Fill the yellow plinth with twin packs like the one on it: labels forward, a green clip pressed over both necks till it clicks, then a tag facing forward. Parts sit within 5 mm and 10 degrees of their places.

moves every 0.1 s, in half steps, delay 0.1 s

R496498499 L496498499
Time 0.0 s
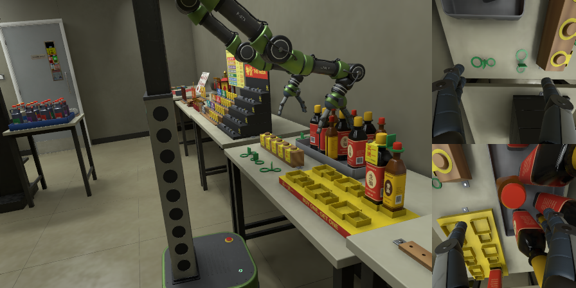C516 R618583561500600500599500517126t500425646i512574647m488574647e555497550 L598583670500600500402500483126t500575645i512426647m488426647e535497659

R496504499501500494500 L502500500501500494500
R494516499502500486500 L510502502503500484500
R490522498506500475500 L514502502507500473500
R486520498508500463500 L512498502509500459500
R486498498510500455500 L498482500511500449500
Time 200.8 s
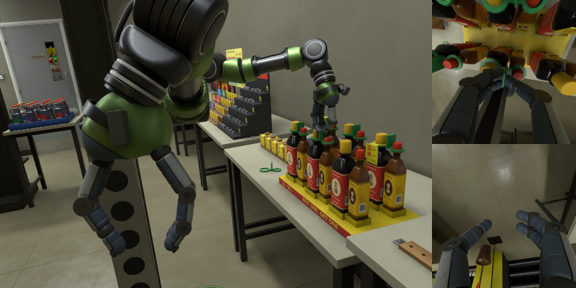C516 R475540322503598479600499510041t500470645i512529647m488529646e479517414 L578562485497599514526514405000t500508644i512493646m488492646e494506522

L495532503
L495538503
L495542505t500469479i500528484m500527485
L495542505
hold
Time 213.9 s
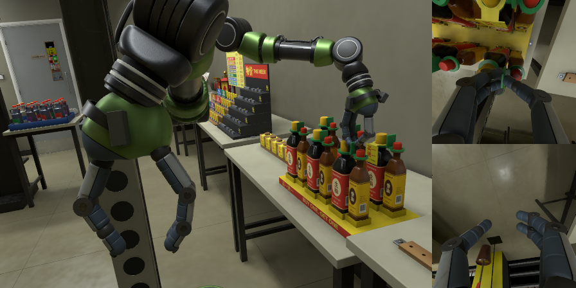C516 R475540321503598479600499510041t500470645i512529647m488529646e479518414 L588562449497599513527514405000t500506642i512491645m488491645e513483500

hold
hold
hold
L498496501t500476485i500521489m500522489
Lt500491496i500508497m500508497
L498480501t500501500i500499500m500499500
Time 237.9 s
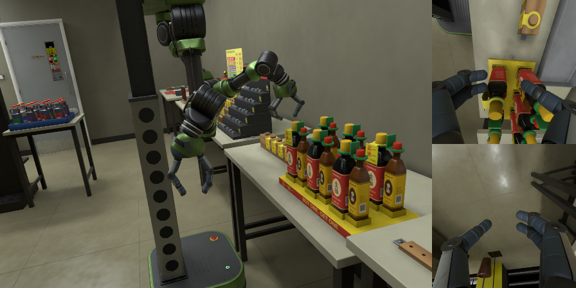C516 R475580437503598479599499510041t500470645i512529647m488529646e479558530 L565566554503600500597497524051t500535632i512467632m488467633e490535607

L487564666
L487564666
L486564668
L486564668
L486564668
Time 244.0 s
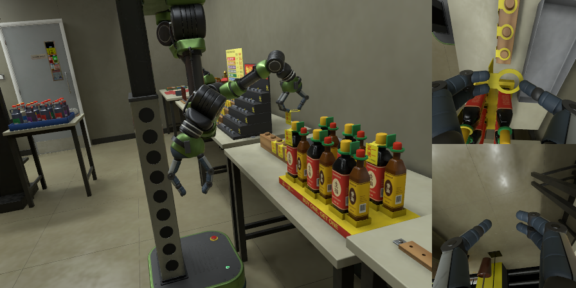C516 R475580437503598479599499510041t500470645i512529647m488529646e479558530 L580563580501600501597498526044t500532630i512471630m488471630e495539620

L523460446
L511478474
hold
hold
L498498501498500499500
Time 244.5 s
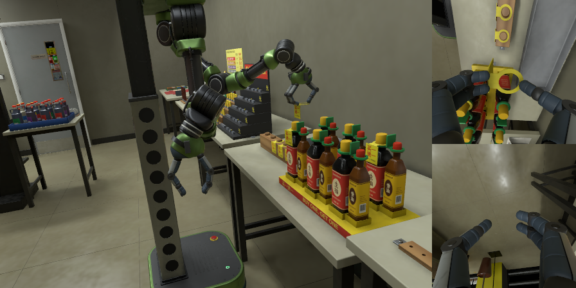C516 R475580437503598479599499510041t500470645i512529647m488529646e479558530 L585555568501600501596498526044t500532630i512471630m488471630e502530612

hold
hold
B500499500
B500492500
B501481500
B503467500
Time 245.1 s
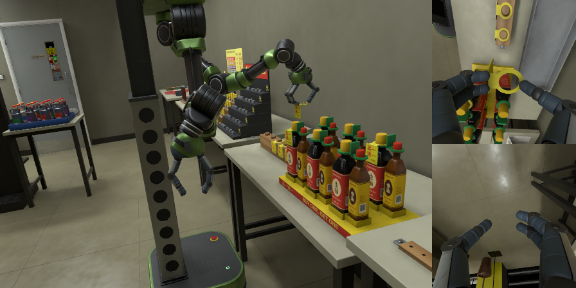C516 R475580436503598479599499510041t500470645i512529647m488529646e479558529 L585555567501600500596499526044t500532630i512471630m488471630e502530611

B504457500
B504451501
B503451501
B503455500
B502465500
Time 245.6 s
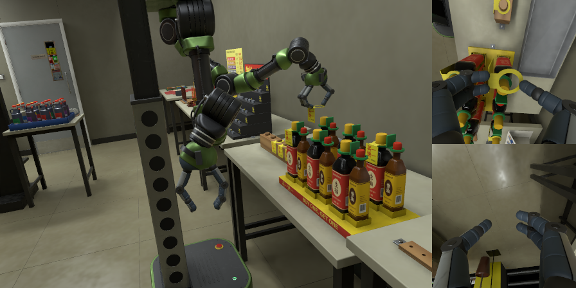C516 R484581413503598479599499510041t500470645i512529647m488529646e486558509 L594556544501600501596499527044t500532630i512471630m488471630e509530591

B502478500
B501491500
hold
hold
hold
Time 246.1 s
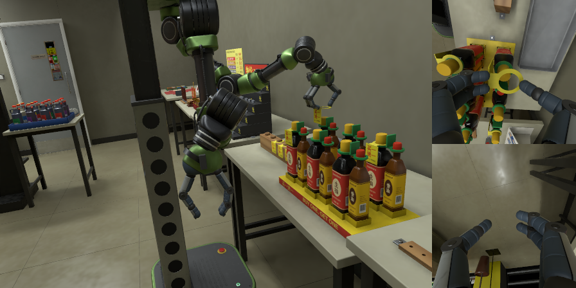C516 R486580407503598479599499510041t500470645i512529647m488529646e490558499 L596555538501600500596499527044t500532630i512471630m488471630e513530581

hold
hold
hold
hold
hold
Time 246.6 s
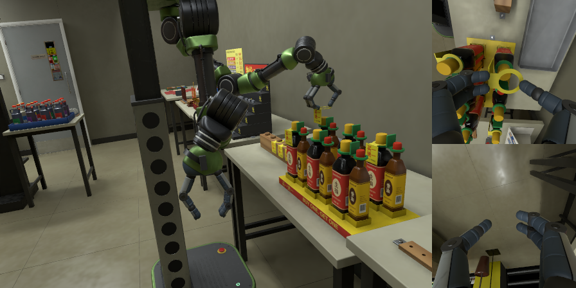C516 R486580406503598479599499510041t500470645i512529647m488529646e490558499 L596555537501600500596499526044t500532630i512471630m488471630e513530581

hold
L498498501
hold
hold
L496500499
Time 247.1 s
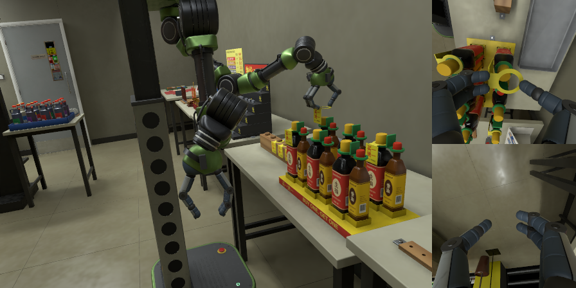C516 R486580406503598479599499510041t500470645i512529647m488529646e490558499 L596555538501600500596499526044t500532630i512471630m488471630e513530581

L489504495500502500500
L482510489499502502500
L487522488500504500500
L497528489
L503526495
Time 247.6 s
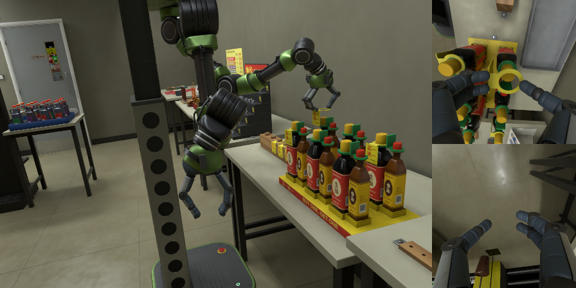C516 R486580406503598479599499510041t500470645i512529647m488529646e490558499 L594558536501600500597499525044t500532630i512471630m488471630e512531581

hold
hold
hold
hold
L496504501502498499500
L496510501507498498500
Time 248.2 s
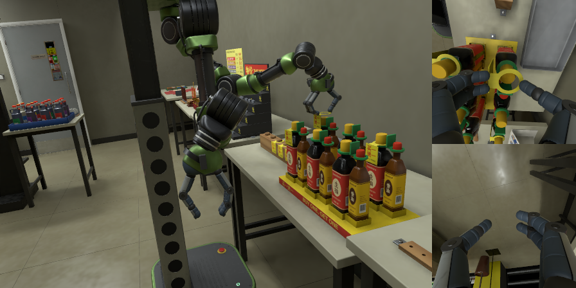C516 R486580406503598479599499510041t500470645i512529647m488529646e490558499 L595560535501600500597499525044t500532630i512471630m488471630e512531581

L496520501
L495526503
L495528503
L497528503
L498528501
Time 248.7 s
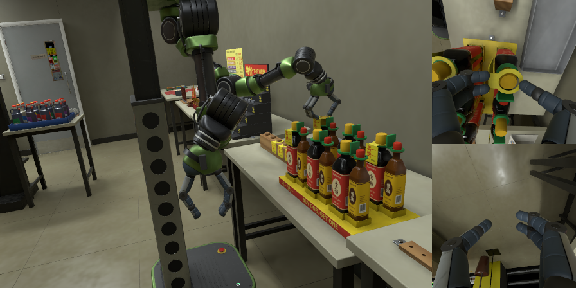C516 R486580406503598479599499510041t500470645i512529647m488529646e490558499 L595565535502600503597497526044t500532630i512471630m488471630e511531581

L498530501
L498528501
L498524501
hold
L498508501
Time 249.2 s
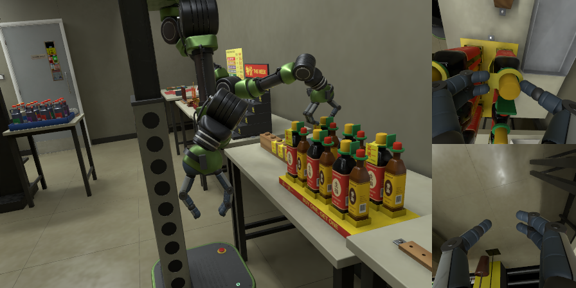C516 R486580406503598479599499510041t500470645i512529647m488529646e490558499 L595570535502600503597497525044t500532630i512471630m488471630e510532581

hold
hold
L498498501m500501500
L498494501t500499500i500501500
L498482501t500501500i500499500m500499500
L498466501t500502502i500498500m500498500
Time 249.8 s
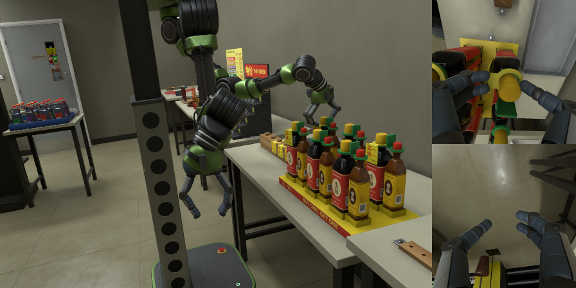C516 R486580406503598479599499510041t500470645i512529647m488529646e490558499 L595571536502600503597497525045t500532630i512471631m488471630e510532581

L498444501t500503503i500497501m500497501
L495434505t500502501i500496502m500497502
L487444524t500501500
L479472548
L465512584m500499501
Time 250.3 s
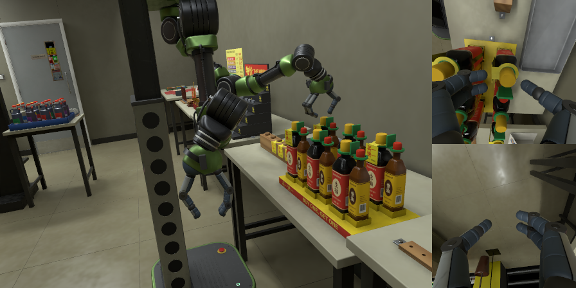C516 R486580406503598479599499510041t500470645i512529647m488529646e490558499 L594561537502600503597497525051t500535631i512467632m488467632e511531581

L455544614
L445572636499502498500
L442584648
L439592649
L439596649
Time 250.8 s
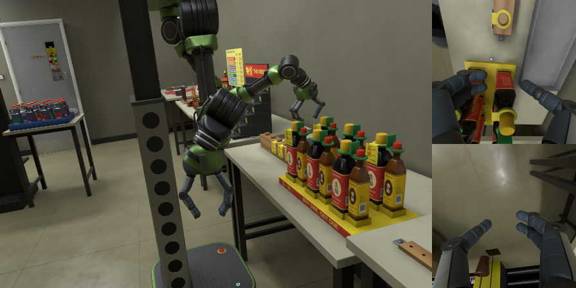C516 R486580406503598479599499510041t500470645i512529647m488529646e490558499 L587572561503600502597496525052t500535631i512466633m488466633e500545595

L439598649498502499500
L441598650
L443594644499502498500
L447586635
L457570606
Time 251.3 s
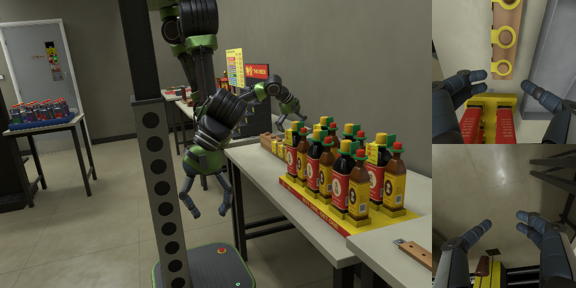C516 R486580406503598479599499510041t500470645i512529647m488529646e490558499 L577591590504600501597496524052t500535631i512466633m488466633e480556613

L469550577
L480528542
hold
hold
L497500503
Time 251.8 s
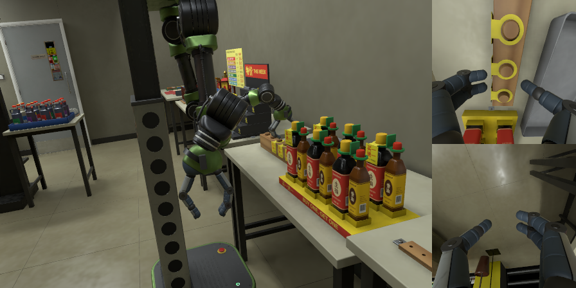C516 R486580406503598479599499510041t500470645i512529647m488529646e490558499 L572599603505600501597495524052t500535631i512466633m488466633e470559619

hold
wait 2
L498516501498500499500
L498534501
L498550501
L498554501
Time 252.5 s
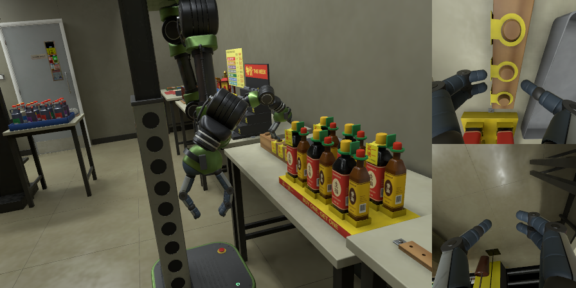C516 R486580406503598479599499510041t500470645i512529647m488529646e490558499 L572602603504600501597495524052t500535631i512466633m488466633e470559619

L498548501
L498538501
hold
L498510501
hold
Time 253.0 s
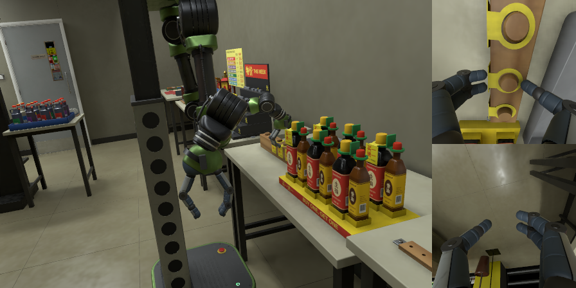C516 R486580406503598479599499510041t500470645i512529647m488529646e490558499 L572610603505600501597495524051t500535631i512466633m488466633e469559619

hold
L498502501t500495499i500504498m500504498
L498504501i500505498m500505498
hold
Lt500501499i500501499m500503499
Lt500499499i500501499m500499500
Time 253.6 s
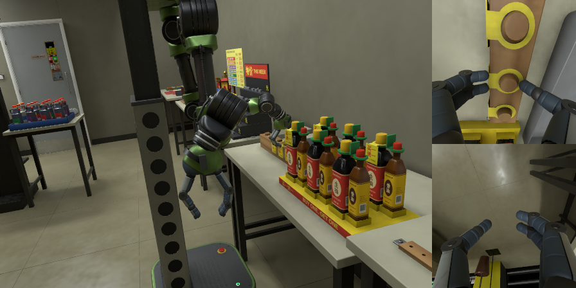C516 R486580406503598479599499510041t500470645i512529647m488529646e490558499 L572611603505600501597495524045t500532630i512470631m488470631e469559619

Lt500497499i500502499m500501500
L498502501500498500500i500502500
Lt500495499i500503500m500502499
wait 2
L498500501
L498496501
L498488501
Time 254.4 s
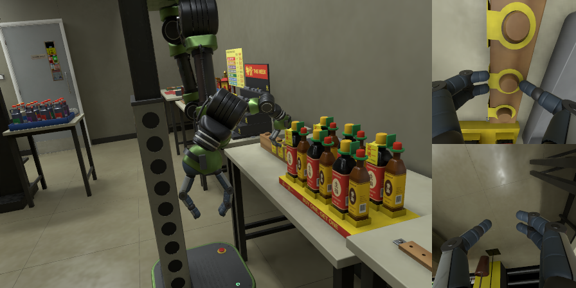C516 R486580406503598479599499510041t500470645i512529647m488529646e490558499 L572611603505600501597495524044t500532630i512470630m488470630e469559619

L498480501
L498472501
L498470499
L496468499
L493466494
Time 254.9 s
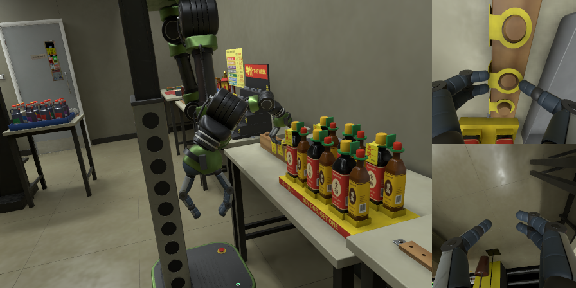C516 R486580406503598479599499510041t500470645i512529647m488529646e490558499 L572607603505600501597495524044t500531630i512470631m488470630e469559619

L490462489499500502500
L487458478
L484444458499502504500
L480428435499502504500
L482410406498502506500
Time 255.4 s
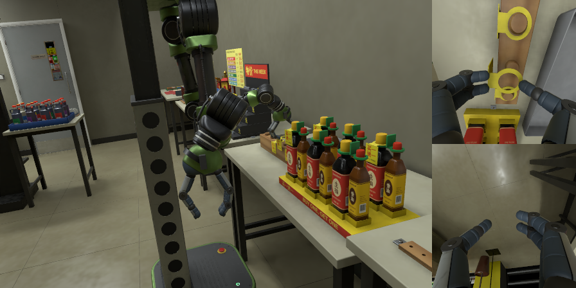C516 R486580406503598479599499510041t500470645i512529647m488529646e490558499 L570598599504600501597496524044t500531630i512470631m488470630e469559619

L484396382498502508500
L488388366
L492384361498502508500
L492384359496502507500
L493384357495502509500i500504499
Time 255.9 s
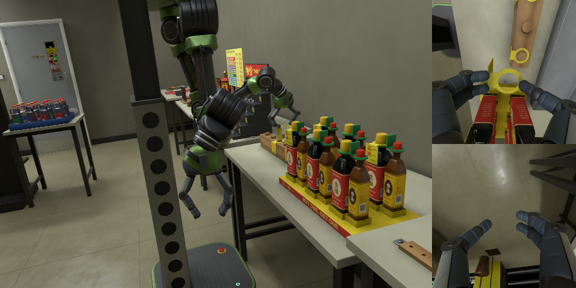C516 R486580406503598479599499510041t500470645i512529647m488529646e490558499 L567578575500600500597500523044t500531630i512470631m488470630e479556611

L493386357495502509500
L493388355497502510500
L494402351
L496420346498500506500
L502450337
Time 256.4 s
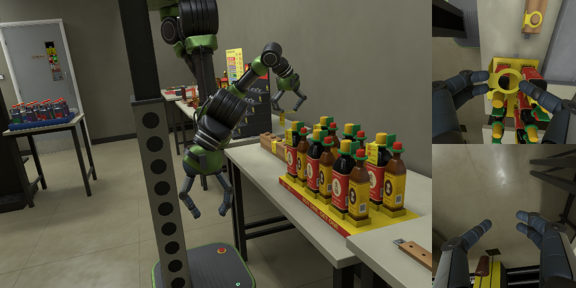C516 R486580406503598479599499510041t500470645i512529647m488529646e490558499 L565556546494600499597506522044t500531630i512470631m488470630e494547592

L510478331500498500500
L519506329499498496500
L529524332500496492500
L541536341501496488500
L549540358501496488500
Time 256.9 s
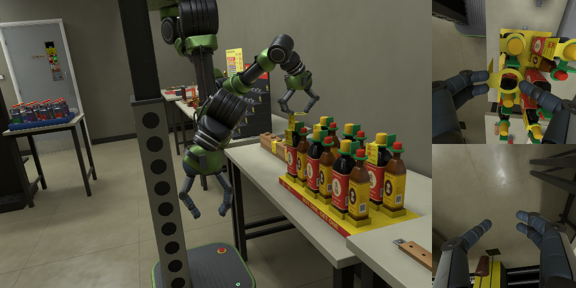C516 R486580406503598479599499510041t500470645i512529647m488529646e490558499 L567554512495600499597505523044t500531630i512470631m488470630e501532572

L546534390501498488500
L540524428
L525514461498500493500
hold
hold
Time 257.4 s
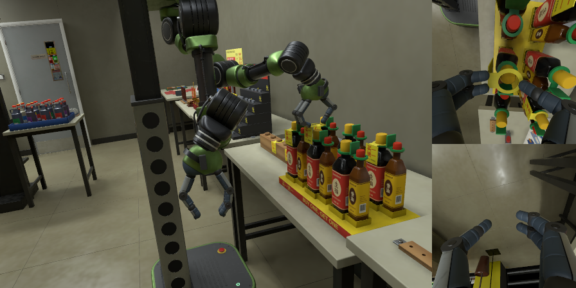C516 R486580406503598479599499510041t500470645i512529647m488529646e490558499 L575560493501600501597499525044t500531630i512470631m488470630e506515558

hold
hold
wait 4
L497500503
hold
hold
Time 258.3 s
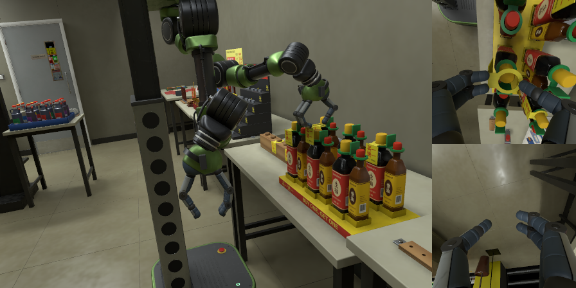C516 R486580406503598479599499510041t500470645i512529647m488529646e490558499 L575560493501600500597499525044t500531630i512470631m488470630e506515558

hold
L497504503502498499500
L495510503504496499500
L493518502504496499500i500505498m500501500
L493524502
L496526501
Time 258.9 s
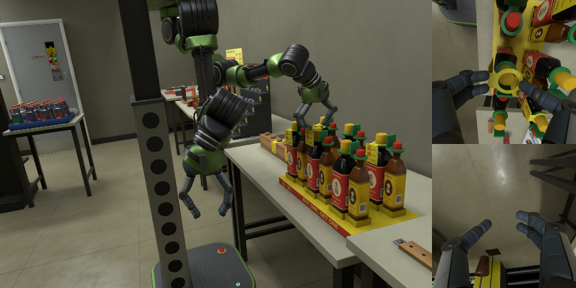C516 R486580406503598479599499510041t500470645i512529647m488529646e490558499 L575562493502600501597498526044t500531630i512470631m488470630e506514557

L498526501
L498526501
L497528503
L497528503
L498524501
